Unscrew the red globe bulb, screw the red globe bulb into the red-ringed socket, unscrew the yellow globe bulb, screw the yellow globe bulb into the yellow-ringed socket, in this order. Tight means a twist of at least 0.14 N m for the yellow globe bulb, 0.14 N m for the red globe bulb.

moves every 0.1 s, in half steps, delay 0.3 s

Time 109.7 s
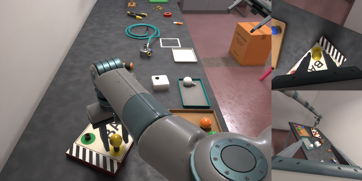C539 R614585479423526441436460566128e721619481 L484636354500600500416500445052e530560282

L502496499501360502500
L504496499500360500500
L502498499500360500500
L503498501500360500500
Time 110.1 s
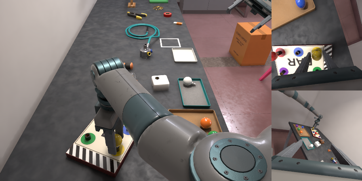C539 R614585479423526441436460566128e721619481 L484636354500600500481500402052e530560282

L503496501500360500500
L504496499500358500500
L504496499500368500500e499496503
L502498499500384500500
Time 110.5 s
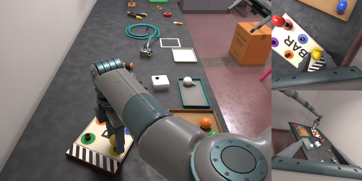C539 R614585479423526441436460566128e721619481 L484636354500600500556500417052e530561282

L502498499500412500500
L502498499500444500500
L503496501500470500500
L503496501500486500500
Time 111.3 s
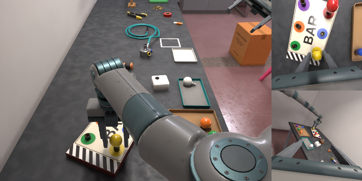C539 R614585479423526441436460566128e721619481 L484636354500600500600500502052e530560282

hold
hold
L504498499500514500500
L504498499500536500500
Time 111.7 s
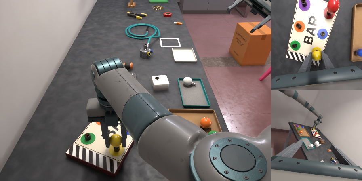C539 R614585479423526441436460566128e721619481 L484636354500600500600500502038e530560282

L504498499500568500504
L504498499500600500500
L502498499500622500500
L502500499500634500500
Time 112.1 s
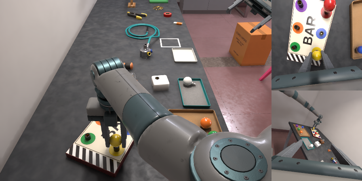C539 R614585479423526441436460566128e721619481 L484636354500600500600500491038e530560282

L502500499500638500500
L502500499500640500500
L502500499500640500500
L502502499500640500500e499496503
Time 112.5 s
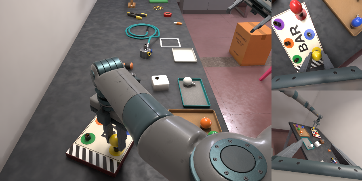C539 R614585479423526441436460566128e721619481 L484636354500600500573500432038e530561282

L502502499500642500500
L502502499500642500500
L502502499500642500500
L502502499500640500500
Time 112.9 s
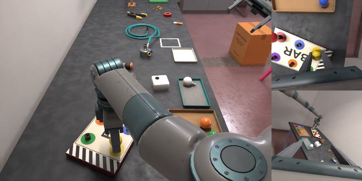C539 R614585479423526441436460566128e721619481 L484636354500600500503500400038e530561282

L502504499500640500500
L503504501500642500500
L503504501500642500500
L503504501500642500500
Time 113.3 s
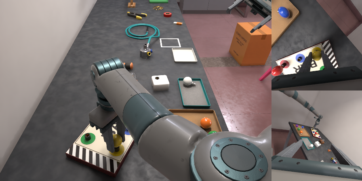C539 R614585479423526441436460566128e721619481 L484636354500600500431500427038e530560282

L503504501500642500500e499496503
L503504501500642500500
L503504501500640500500
L503504501500640500500
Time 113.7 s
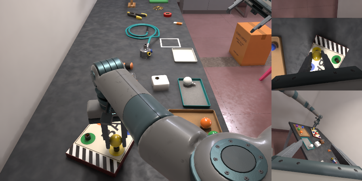C539 R614585479423526441436460566128e721619481 L484636354500600500400500498038e530561282

L504504500500640500500
L504504500500642500500
L504504500500636500500
L504504500500626500500
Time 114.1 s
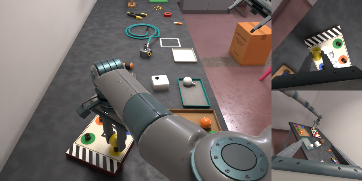C539 R614585479423526441436460566128e721619481 L484636354500600500428500569038e530560282

L504504500500610500500
L504504500500592500500
L504504500500576500500
L504504500500562500500
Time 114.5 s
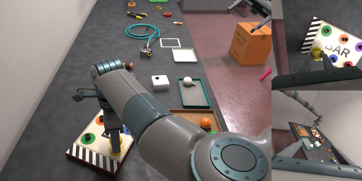C539 R614585479423526441436460566128e721619481 L484636354500600500494500600038e530560282

L504504500500548500500
L504504500500536500500
L504504499500524500500
hold
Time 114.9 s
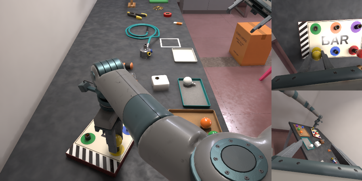C539 R614585479423526441436460566128e721619481 L484636354500600500535500594038e530561282

hold
hold
hold
L502498499500500500500
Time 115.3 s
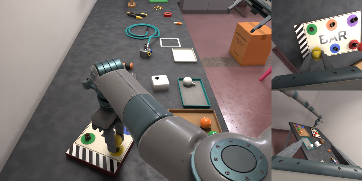C539 R614585479423526441436460566128e721619481 L484636354500600500546500589038e530561282

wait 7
L502498499500500500531
hold
hold
L504496500
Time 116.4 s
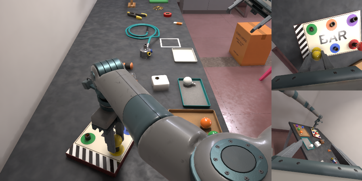C539 R614585479423526441436460566128e721619481 L484636354500600500547500588038e530561282

hold
L504484500
L504468499500502500500
L504438500
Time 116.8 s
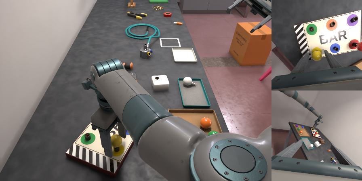C539 R614585479423526441436460566128e721619481 L484636354500600500547500588069e530561282

L506408500499500503500
L508388499502492510500
L510386498505484522500
L512396497508476531500
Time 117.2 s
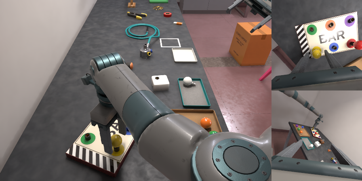C539 R614585479423526441436460566128e721619481 L484631354500600500547500588069e530560282

L514408497512472536500
L520416496514472535500
L528418495513474533500
L534424493511480528500
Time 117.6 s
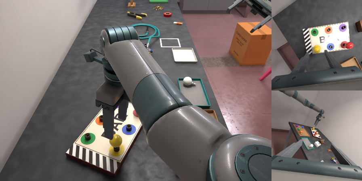C539 R614585479423526441436460566128e721619481 L485613353487599502539503592069e532556277

L538436493508486520500
L530454494
L520472496
hold
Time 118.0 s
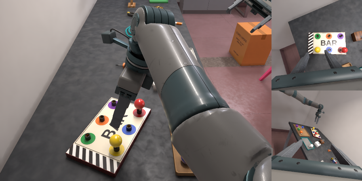C539 R614585479423526441436460566128e721619481 L489601353469595506526502597069e536553270

hold
hold
hold
hold
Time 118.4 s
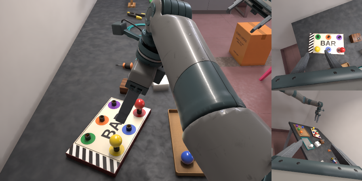C539 R614585479423526441436460566128e721619481 L492596352466594507523501597069e537552267

hold
hold
hold
hold
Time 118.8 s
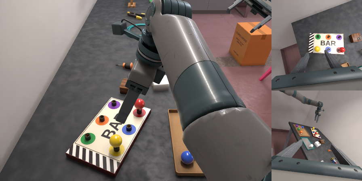C539 R614585479423526441436460566128e721619481 L492596352466594507523501597069e537552267

hold
hold
hold
hold
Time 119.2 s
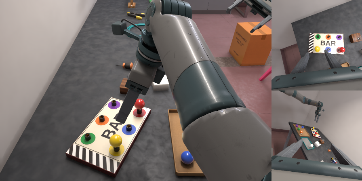C539 R614585479423526441436460566128e721619481 L492596352466594507523501597069e537552267

done
